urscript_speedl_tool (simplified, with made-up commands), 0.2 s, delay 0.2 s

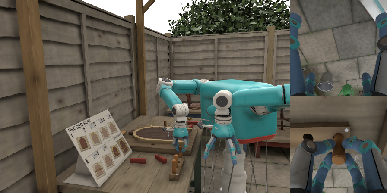R 174 481 1198, 0 100 0, 90 0 44, 21, tips 0 -16 124, 17 0 124, 0 18 123, -16 0 124. L 286 371 861, 0 100 0, -26 0 96, 126, tips 0 73 123, 73 0 123, 0 -73 123, -73 0 123. Base. Camera 557, -1 15 99, 100 4 0

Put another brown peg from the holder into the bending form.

right: speedl(in_tool([-0.004, -0.002, -0.013, 0.00, 0.00, 0.00]), a=5)
right: rq_move(255)
right: set_thumb([0.000, 0.110, -0.086])
right: set_index([-0.154, 0.000, -0.138])
right: set_middle([0.000, -0.154, -0.133])
right: set_ring([0.149, 0.000, -0.137])
left: speedl(in_tool([0.000, 0.000, 0.000, 0.00, 0.00, 0.00]), a=5)
left: rq_move(0)
left: set_thumb([0.000, 0.000, 0.000])
left: set_index([0.000, 0.000, 0.000])
left: set_middle([0.000, 0.000, 0.000])
left: set_ring([0.000, 0.000, 0.000])
set_base([0.000, 0.000, 0.00])
